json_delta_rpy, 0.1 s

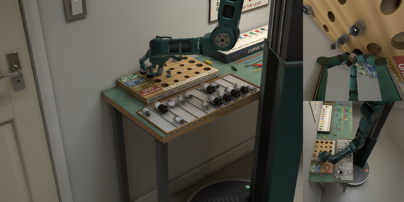R 362 -294 76, 28 -52 -81, 60 75 -27, 28, tips 0 -25 152, 16 10 150, -20 11 152. Base. Camera 450 1356 859, -4 -87 -49, -100 8 -4

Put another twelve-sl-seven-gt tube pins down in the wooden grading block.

{"arm": {"position": {"x": -1.4, "y": 2.7, "z": -1.8}, "grip": 0.09}}
